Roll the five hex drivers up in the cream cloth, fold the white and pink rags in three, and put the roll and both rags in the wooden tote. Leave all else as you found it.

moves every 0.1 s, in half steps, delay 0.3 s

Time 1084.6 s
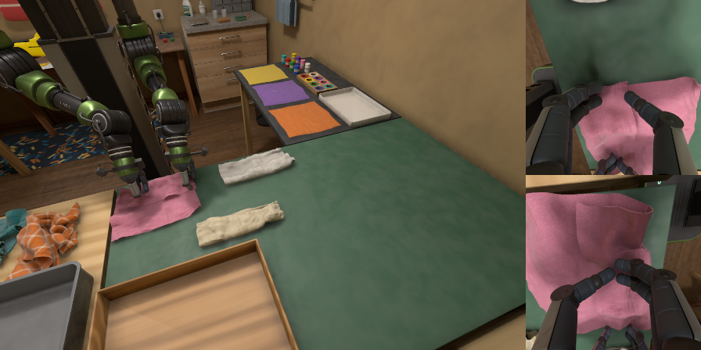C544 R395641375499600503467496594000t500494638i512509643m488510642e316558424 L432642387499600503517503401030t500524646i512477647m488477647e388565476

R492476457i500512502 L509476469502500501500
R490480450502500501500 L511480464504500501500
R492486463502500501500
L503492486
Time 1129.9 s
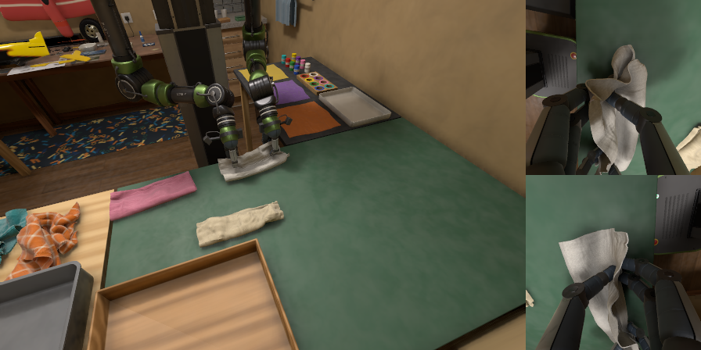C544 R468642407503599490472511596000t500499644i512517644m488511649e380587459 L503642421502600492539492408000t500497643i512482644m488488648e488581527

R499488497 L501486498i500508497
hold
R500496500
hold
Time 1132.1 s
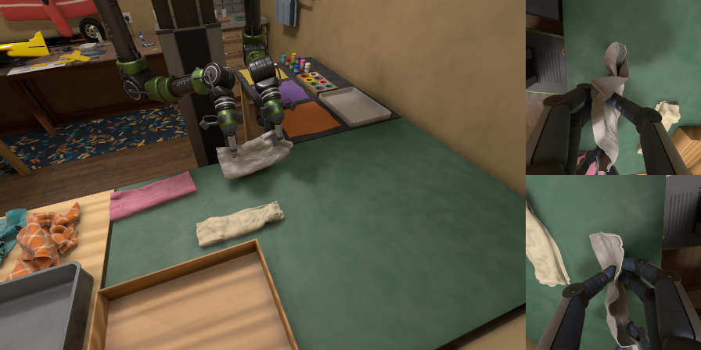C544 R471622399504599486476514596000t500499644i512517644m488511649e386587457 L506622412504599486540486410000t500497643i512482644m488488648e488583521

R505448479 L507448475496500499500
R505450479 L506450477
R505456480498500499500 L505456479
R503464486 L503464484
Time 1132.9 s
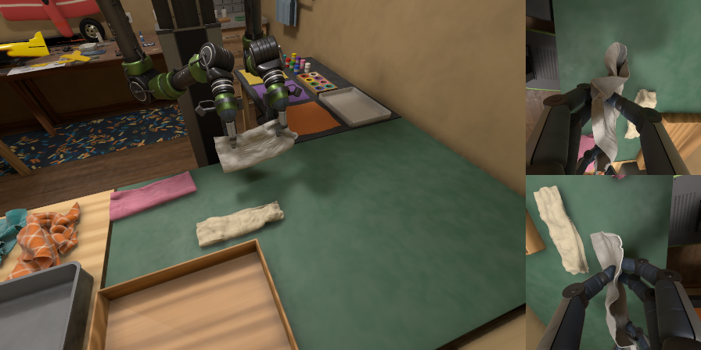C544 R473607392505599484476517596000t500499644i512517644m488511649e394587453 L509607404505599484540483410000t500497643i512482644m488488648e488586509

hold
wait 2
B507498500
B519496500
B533493500
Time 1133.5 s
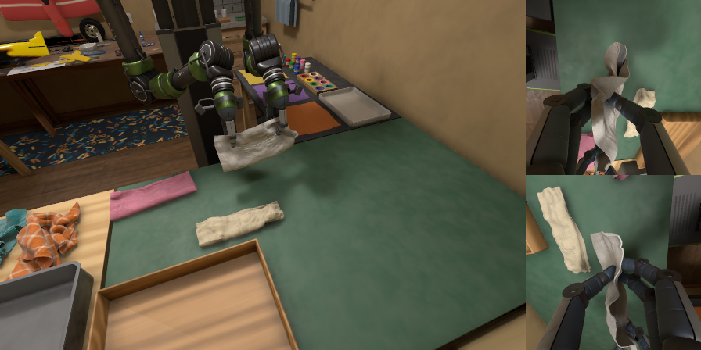C544 R473606391505599484476517595000t500499644i512517644m488511649e394586453 L509606404505599484540483410000t500497643i512482644m488488648e489586508

B544490499
B551489499
B554488499
B553489500
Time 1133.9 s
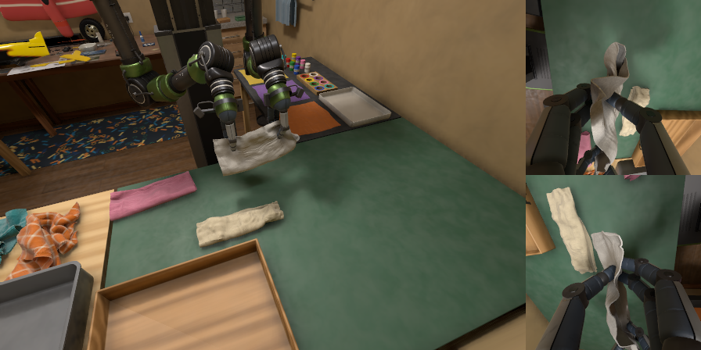C544 R474605383505598483476518595000t500499644i512517644m488511649e395586446 L509605395505598483540483410000t500497643i512482644m488488648e489586501

B548490500
L497496508498500499500 B539492500
B528494499
B515497500
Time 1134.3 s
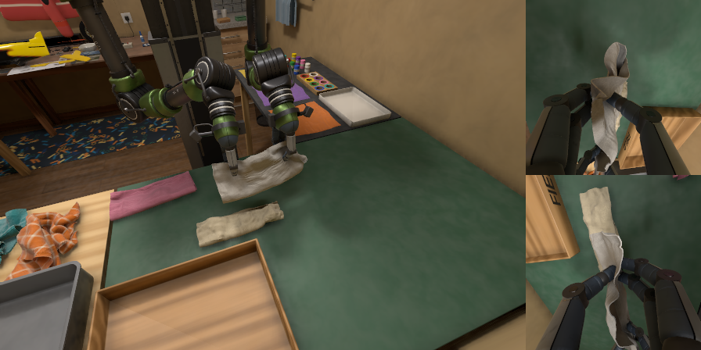C544 R477606358505599484476517596000t500499644i512517644m488511649e398586423 L512606370505599484540484410000t500497643i512482644m488488648e492586478

hold
hold
hold
hold
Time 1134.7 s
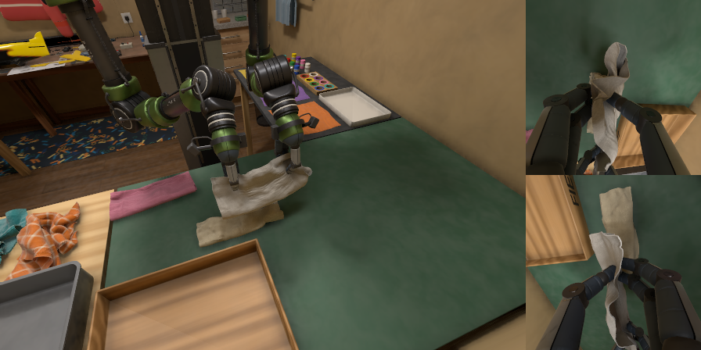C544 R478606347505599484476517596000t500499644i512517644m488511649e399587410 L513606359505599484540483410000t500497643i512482644m488488648e494586465

hold
hold
hold
L499498504
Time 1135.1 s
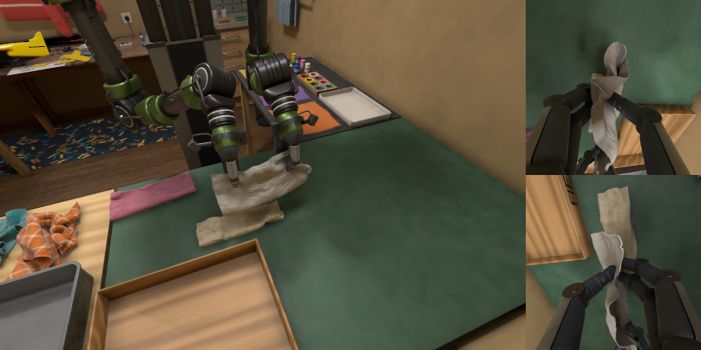C544 R478606349505598483476517596000t500499644i512517644m488511649e399586410 L513606361505598483540483410000t500497643i512482644m488488648e494586465

hold
hold
hold
hold
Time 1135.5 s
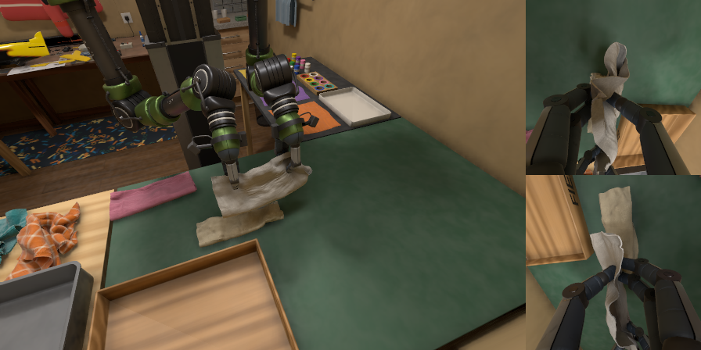C544 R478606348505599484476517596000t500499644i512517644m488511649e399586410 L513606360505599484540483410000t500497643i512482644m488488648e494586465

R493498485 L493498485
R487498470 L487498470
R477496443498502499500 L477496443498502499500
R471498424 L471496424
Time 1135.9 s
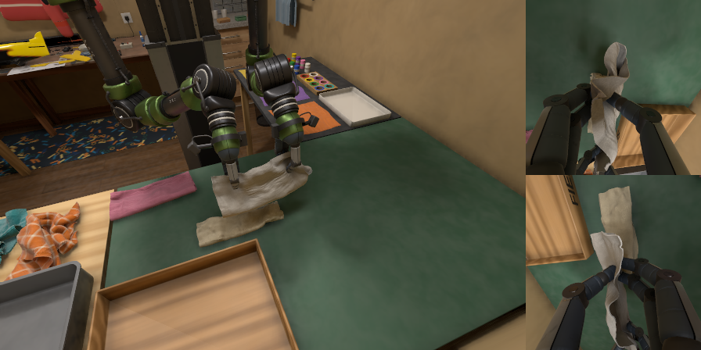C544 R478606348505599484476517596000t500499644i512517644m488511649e399586410 L514606360505599484540483410000t500497643i512482644m488488648e494586465

R468496410497504497500 L468496410
R465496405 L465496405498502499500
R465494405496504499500 L465496405497502497500
R465496407 L465494405
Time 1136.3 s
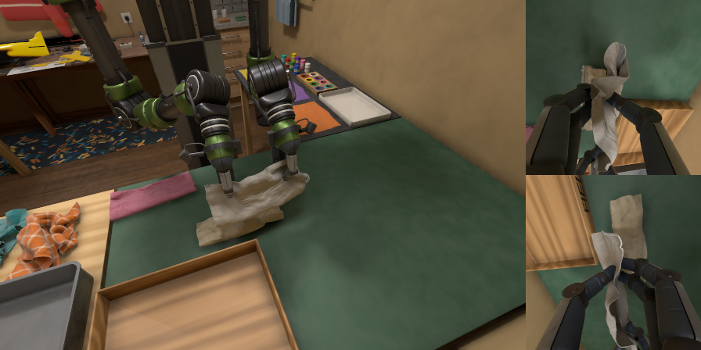C544 R475606339505598483477517596000t500499644i512517644m488511649e400586409 L510606351505598483539482410000t500497643i512482644m488488648e495587458

R465496407496504499500 L465494405
R465496407 L465494405
R467496406 L465496405496502499500
R467496406498502499500 L465496405
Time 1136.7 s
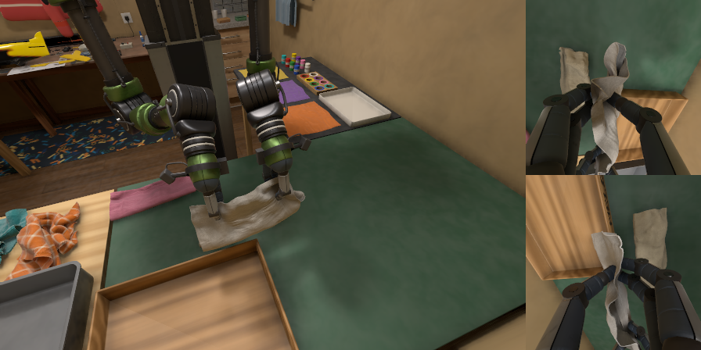C544 R470605323506598482479519596000t500499644i512517644m488511649e402586404 L505605335506598482538481410000t500497643i512482644m488488648e496587443

R468498408496504499500 L468498408496502499500
R469500413 L472500412496502499500
R472504416 L473506414
R473508419496502499500 L476510417496504499500
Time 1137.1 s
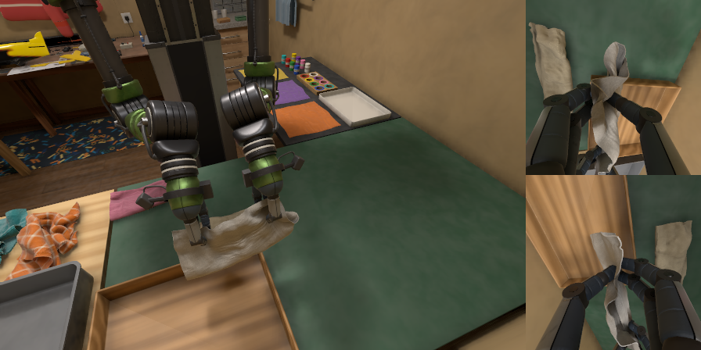C544 R464605307506598481480520596000t500499644i512517644m488511649e405584398 L499605319507598481537480409000t500497643i512482644m488488648e494584428

R477512420496502499500 L477512420
R478514423494502498500 L478512423496504499500
R478514423 L478512423
R476514422496502499500 L478512423496504499500
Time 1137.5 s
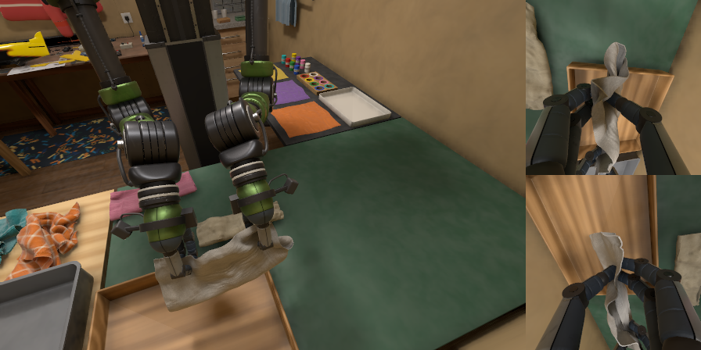C544 R460606293507598480482521596000t500499644i512517644m488511649e407582391 L495606304507598480536479409000t500497643i512482644m488488648e492580416

R476512422496502499500 L479512421496504499500
R478512423497502497500 L479512421494504498500
R478512423496502499500 L479514421
R480514425496502499500 L480514425496502499500
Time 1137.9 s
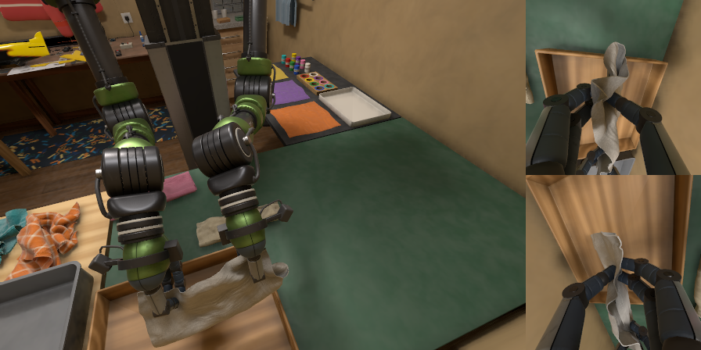C544 R456609279507597478483523596000t500499644i512516644m488511649e409580383 L491609291507597479534477409000t500497643i512482644m488488648e491575405

R481516432496502499500 L482516430496502499500
R485520440496502499500 L487520440
R491524452 L492526455
R497530465 L497530467
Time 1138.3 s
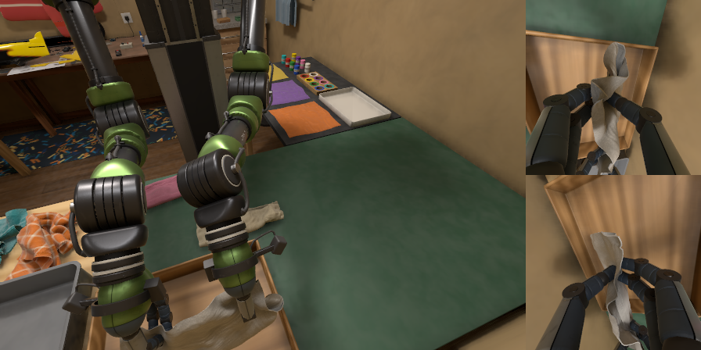C544 R453612266508597477484524596000t500499644i512516644m488511649e410576375 L488612277508597477533475409000t500497643i512482644m488488648e489568394

R501534473 L501532473
R500536475 L502534475
R500534475 L502534475
R500534477 L502536475
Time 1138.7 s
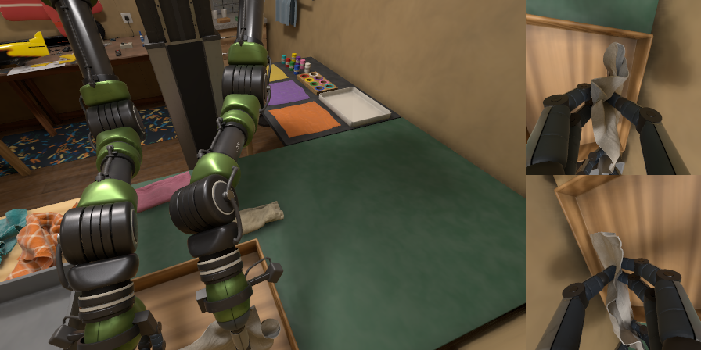C544 R451616258508597476485525596000t500499644i512516644m488511649e410573369 L487616269508597476532475409000t500497643i512482644m488488648e487561386

R501528479 L501528479
R501522485 L501522485
R501514492
L502504501
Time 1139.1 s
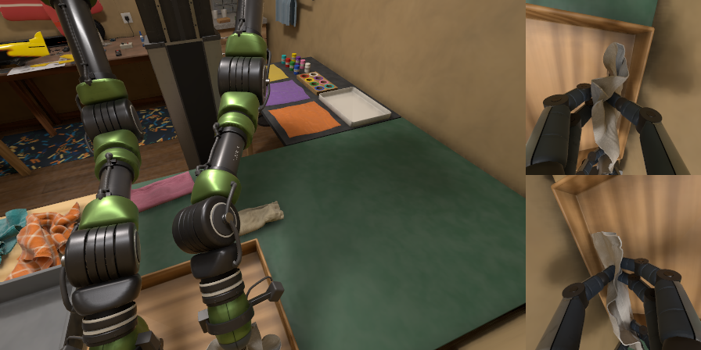C544 R451622254508597476485525596000t500499644i512516644m488511649e411571365 L487622265508597476532474409000t500497643i512482644m488488648e487554379

R501500503
hold
hold
hold
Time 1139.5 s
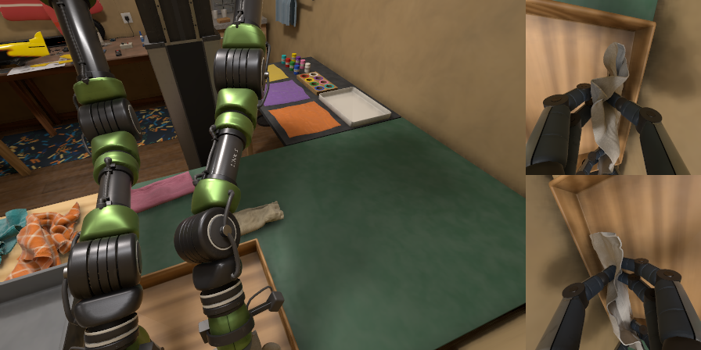C544 R451625252508597475485526595000t500499644i512516644m488511649e412569363 L487625263508597476532474409000t500497643i512482644m488488648e486549375

L501496504
hold
R503496503 L502494507
L504492508
L504494508
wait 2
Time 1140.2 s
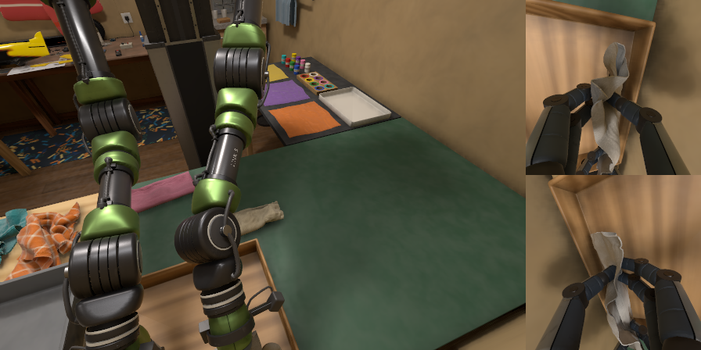C544 R452625252508597475485526595000t500499644i512516644m488511649e412569363 L487625263508597476532474409000t500497643i512482644m488488648e486549375

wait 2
L501496504
R499496502e501504496 Le500508500
Re501514496 L501494504e501524504
Re501526496 Le501542509
Re501536496 Le503550510
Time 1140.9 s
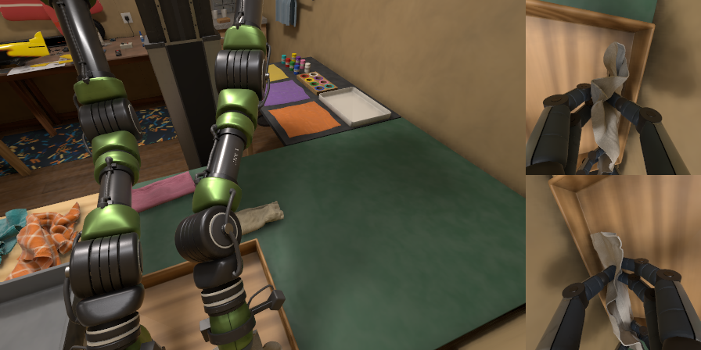C544 R452625252508597475485526595000t500499644i512516644m488511649e412569363 L487625263508597476532474409000t500497643i512482644m488488648e487550375

R501496503e501540496 Le502554507
Re502540494 L501498504e502552507
Re502538494 Le501546504
R501498503e502530494 Le502536501
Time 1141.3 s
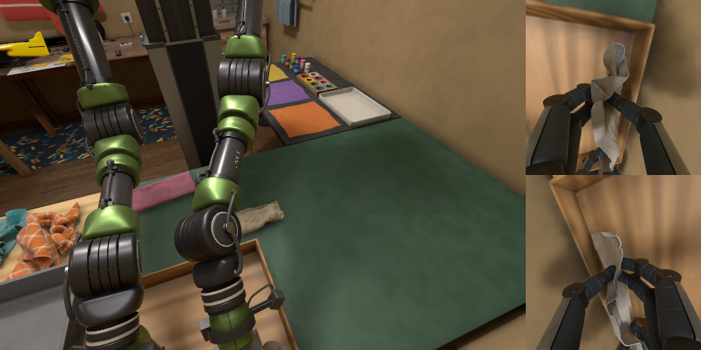C544 R452625252508597475485526595000t500499644i512516644m488511649e412573363 L487624263508597475532474409000t500497643i512482644m488488648e487556377

Re502520494 L501498503
hold
hold
hold
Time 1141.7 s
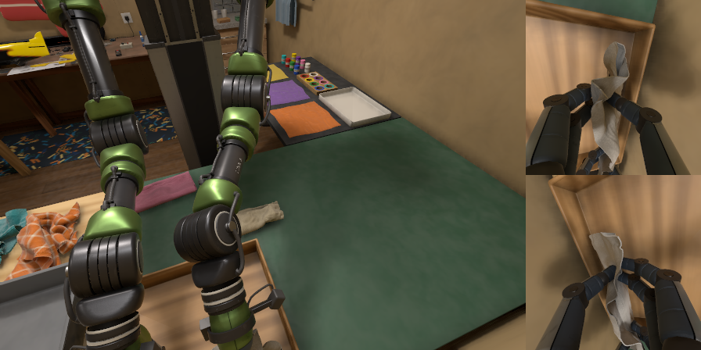C544 R452625252508597475485526595000t500499644i512516644m488511649e412580363 L487624263508597476532474409000t500497643i512482644m488488648e487565379

R499502504 L501502504
R498506506 L500506506
R497514508 L499514508
R497518508 L499520508
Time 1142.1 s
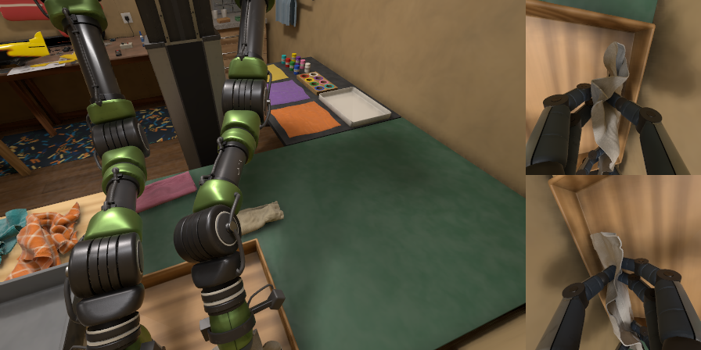C544 R452625252508597475485526595000t500499644i512516644m488511649e412581363 L487624263508597476532474409000t500497643i512482644m488488648e487566379

R497522509 L499524510
R497522509 L499524510
R496524511 L498524512
R496524511 L498522512
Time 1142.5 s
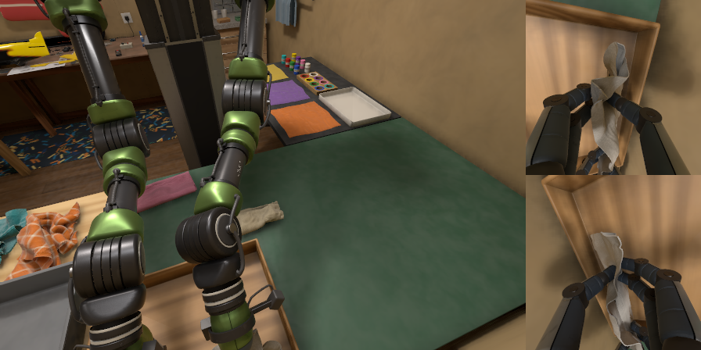C544 R451627253508597475485526595000t500499644i512516644m488511649e412582364 L487627264508597476532474409000t500497643i512482644m488488648e487567379

R495524513502500501500 L497522514502500501500
R497522514504500501500 L497522516
R497522514 L497522516504502501500
R497522516504500501500 L497522516504502501500
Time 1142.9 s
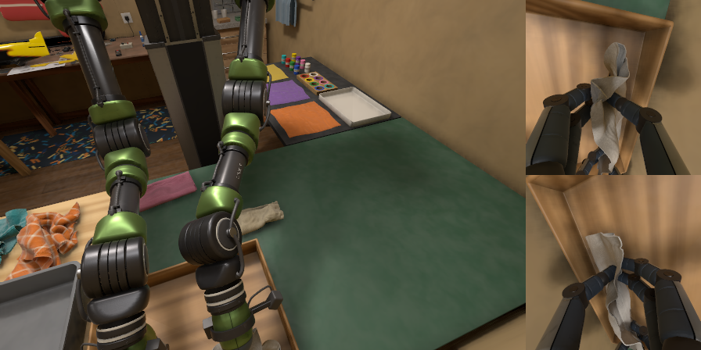C544 R451631254508597475485526595000t500499644i512516644m488511649e411583365 L486631265508597476532474409000t500497643i512482644m488488648e487568380

R497520516504500501500 L497520516504500501500
R497518516504500501500 L497520516504500501500
R497518516506500502500 L497518516506500502500
R495518515506500502500 L497518516506500502500
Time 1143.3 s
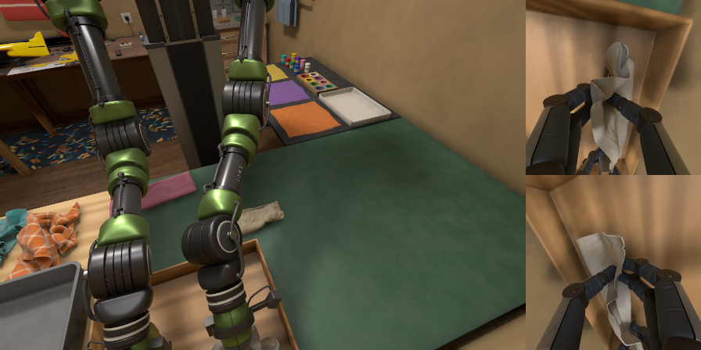C544 R450635256507597478485523596000t500499644i512516644m488511649e411584366 L486635267507597478531476408000t500497643i512482644m488488648e487568381

R495516515506500502500 L497516516506500502500
R495514515506500502500 L497514516506500502500
R497512514 L497512514
R499510510504500501500 L498508512504500501500
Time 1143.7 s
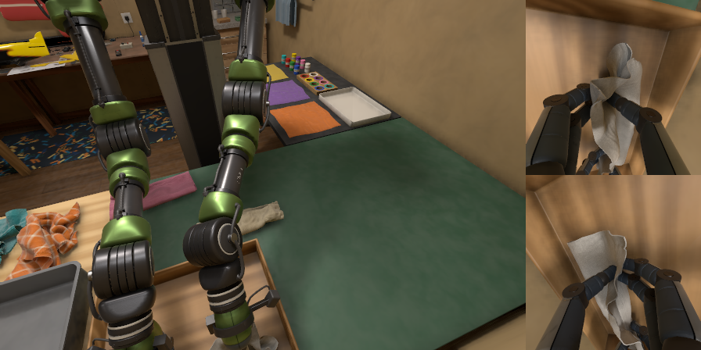C544 R449639258506598481484520597000t500499644i512516644m488511649e411584367 L485639269506598481532480407000t500497643i512482644m488488648e487568381

R499506508
L500502506
hold
hold
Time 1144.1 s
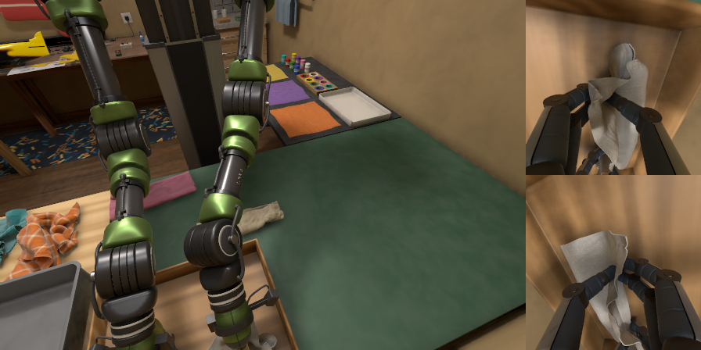C544 R449641260506598483484518597000t500499644i512517644m488511649e410585367 L484641271506598483532482407000t500497643i512482644m488488648e486569381

hold
hold
hold
L501498503
L501500503
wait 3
Rt500524484m500473486 Lt500480487i500507498m500526488
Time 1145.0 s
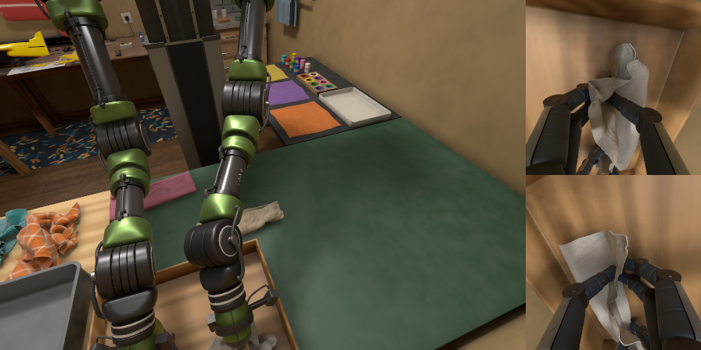C544 R449641260506598483484517597000t500499644i512517644m488511649e410585367 L484641271506598483532483407000t500497643i512482644m488488648e486568381

Rt500512491i500494498m500483491 Lt500493494i500502500m500517492
R499498504502500501500t500489499i500505501m500504497 L501498504t500516502i500492502m500496498
Rt500474501i500513502m500518498 L500498506502500501500t500529503i500486503m500482499
R498498506t500472502i500515502m500522499 Lt500536503i500485502m500477499
Rt500477502i500511502 L500496506502500501500t500527501i500490501
R500498506502500501500t500489501i500505501m500508500 L500496506502500501500t500513500i500496500m500491499
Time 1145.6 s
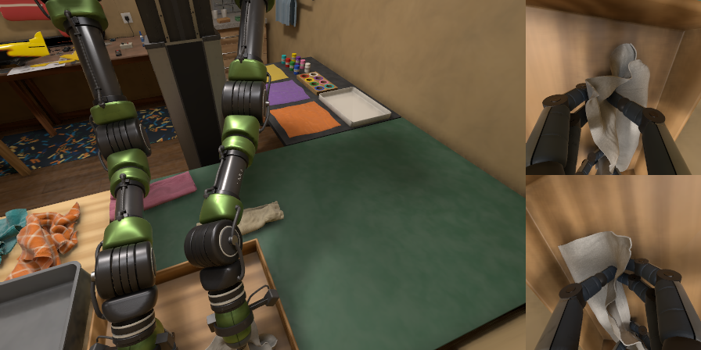C544 R449641261505599484484517597002t500495643i512518644m488511646e410585367 L484642272506598483532483407003t500503643i512479645m488487647e486568381

R500496506t500496500 L499498508m500498500
L499498508502500501500
R500498506502500501500 L500498506502500501500
R500498506 L500498506502500501500
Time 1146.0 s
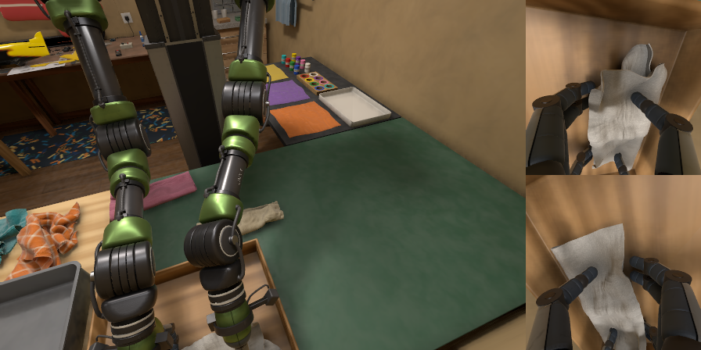C544 R448641261505599485484516597045t500468646i512531647m488531646e410585367 L484641272505599485532484407050t500534645i512467646m488467646e487568381

R500498506502502501500 L500498506502500501500
hold
R499498504502500501500
R499498504
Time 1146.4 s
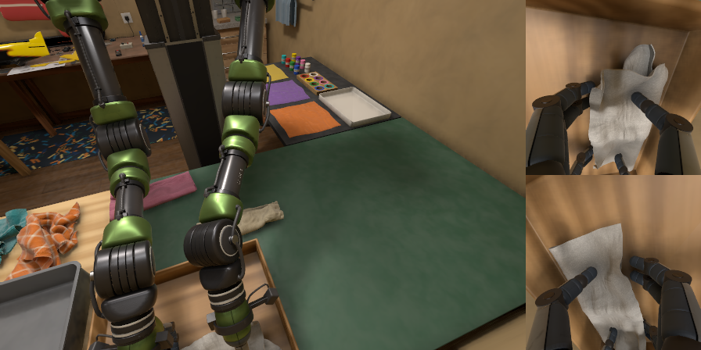C544 R448641262505599486484515598045t500468645i512531647m488531646e410585367 L484642273505599486532485407050t500534645i512467646m488467647e487569381

hold
L499498504
hold
hold
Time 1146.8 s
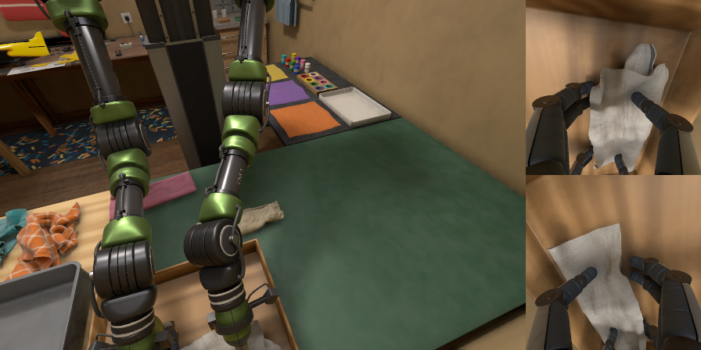C544 R448641262505599487484514598045t500468645i512531647m488531646e410585367 L484642273505599486532486406050t500534645i512467646m488467647e487569381

hold
R500496506 L499494508
R499492510 L498492512
R497488514 L496488518502500501500
R495484520 L494484523
R497478522 L495474526
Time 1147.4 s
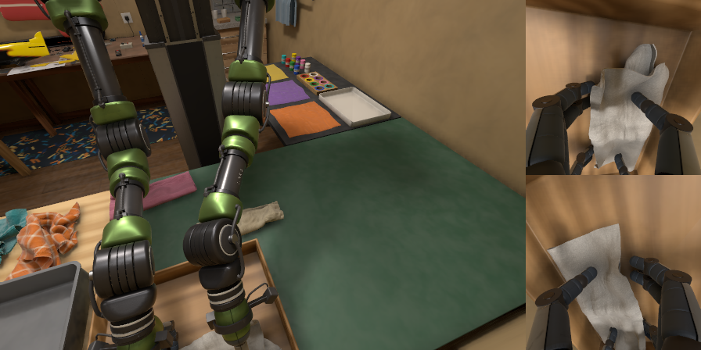C544 R448641262505599487484514598045t500468645i512531647m488531646e410585367 L484641273505599486532486406050t500534645i512467646m488467647e486569381

R496470524 L495468528
R495458526499500502500 L495456528
R495448526 L495450528
R495444528 L496444528
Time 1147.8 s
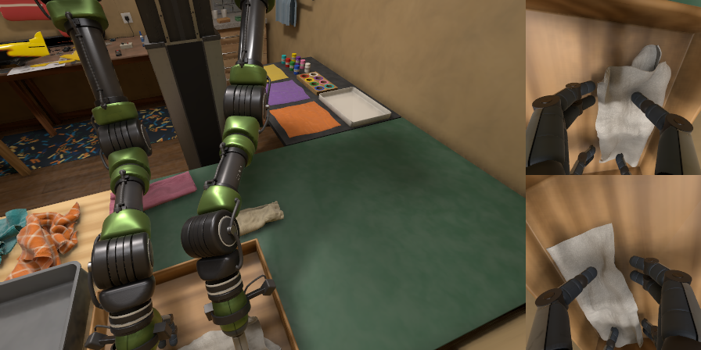C544 R447639265505599487484514598045t500468645i512531647m488531646e409586370 L483639277504599487532486406050t500534645i512467646m488467647e486573385

R496442530 L496442530
R495442539 L495442539
R493446550 L493444550
R491450569500498500500 L491448567499498502500
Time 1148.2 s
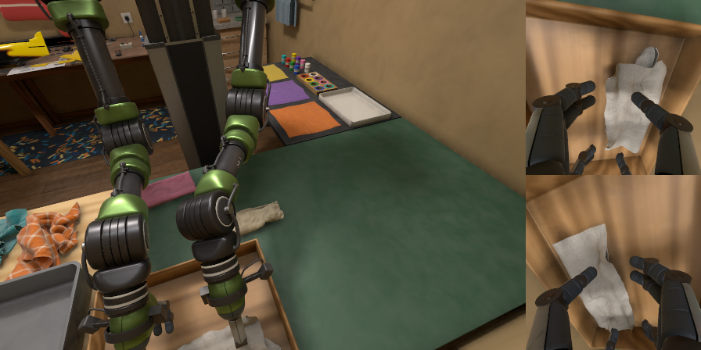C544 R446631269504599486484514598045t500468645i512531647m488531646e408588373 L482631281505599487532486406050t500534645i512467646m488467647e486577390

R491450581 L491450581
R491452592500496500500 L489452592
R490454594502496501500 L488454595502498501500
R490462596502494501500 L490462596
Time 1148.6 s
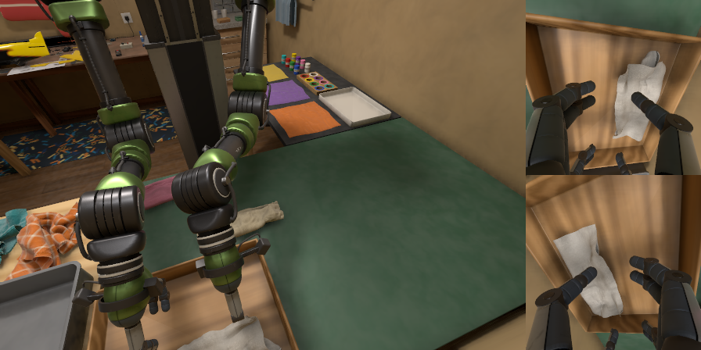C544 R445622278504599486484514598045t500468645i512531647m488531646e407591378 L481622289504599487533486407050t500534645i512467646m488467647e487582396

R492472597501494503500 L491472599
R493486599501494503500 L492486603502498501500
R497498601501492503500 L495496606502496501500
R496504602504492501500 L496504609
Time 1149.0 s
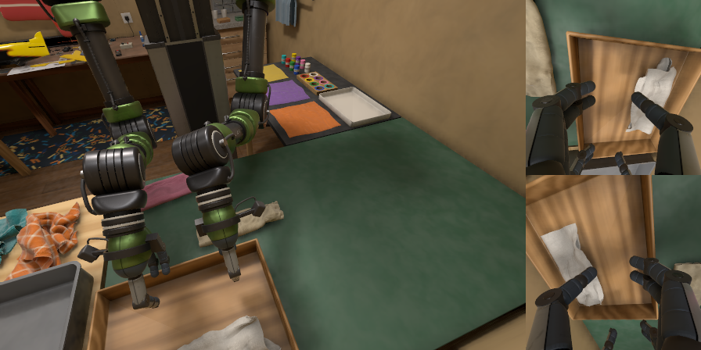C544 R444615293504599486481514597045t500468645i512531647m488531646e404595388 L479615304504599487534486407050t500534645i512467646m488467647e487589407

R496508602504492501500 L496506609
R494508602504492501500 L494508608504498501500
R496508602501490503500 L496508609
R496508602501490503500 L495508611504496501500
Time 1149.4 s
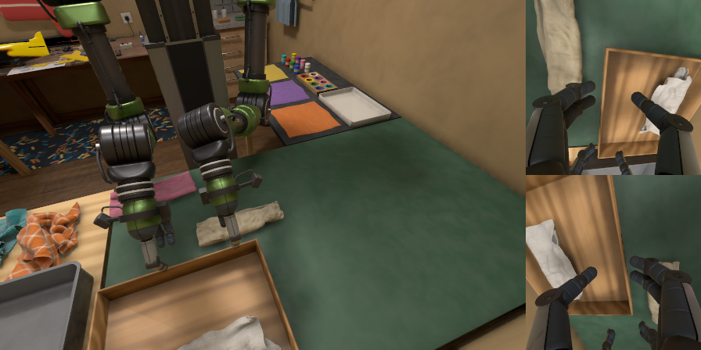C544 R443615309504599487477514596045t500468645i512531647m488531646e399598400 L478614321504599487535487407050t500534645i512467646m488467647e488594420

R496508602502490501500 L495508611
R496508602502492501500 L493508610
R496508602502492501500 L494508608502498501500
R496508602501492503500 L494508608502498501500
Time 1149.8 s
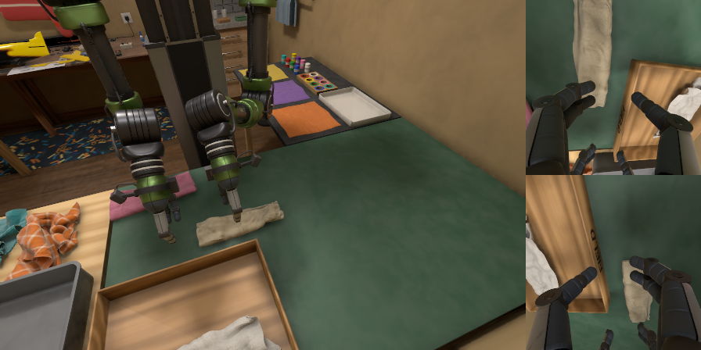C544 R442616326503599488472513595045t500468645i512531647m488531646e392599413 L477616339503599488537488408050t500534645i512467646m488467647e491598435

R495508600502492501500 L495508606504496501500
R496506585502492501500 L497506592
R496504566502494501500 L496504571
R498502542 L499502544
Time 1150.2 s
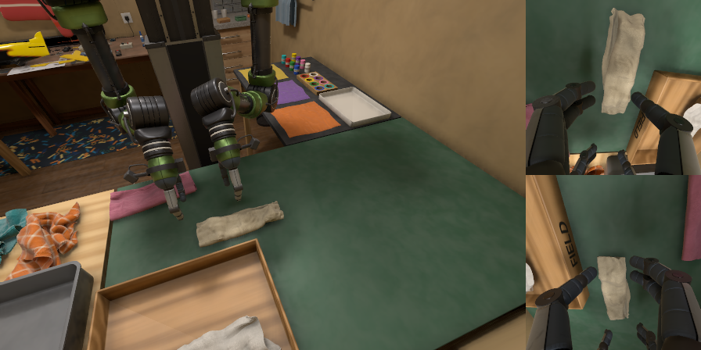C544 R441618342503599489467512594045t500468645i512531647m488531646e383599424 L476617357503599489538489408050t500534645i512467646m488467647e496599450

R499502521
hold
hold
hold
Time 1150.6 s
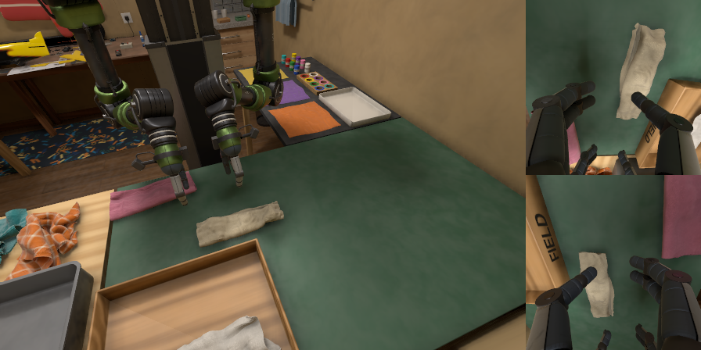C544 R441618353503599489464511593045t500468645i512531647m488531646e375597430 L476618368503599490539490409050t500534645i512467646m488467647e501599461

hold
hold
hold
L497500501
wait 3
B499500500
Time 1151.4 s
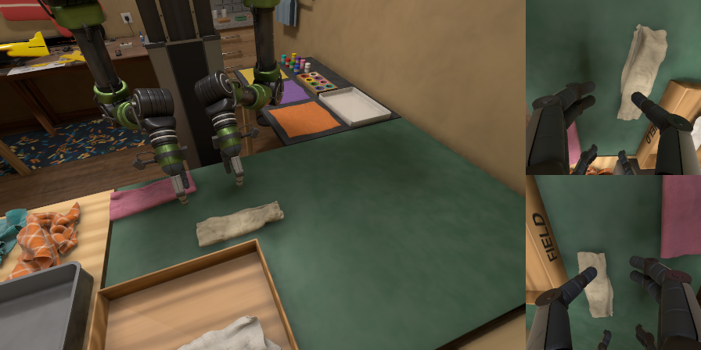C544 R441618353503599490464511593045t500468645i512531647m488531646e374597430 L476618368503600490539490408050t500534645i512467646m488467647e501599461

B491499500
B476498500
B460497500
B450496499
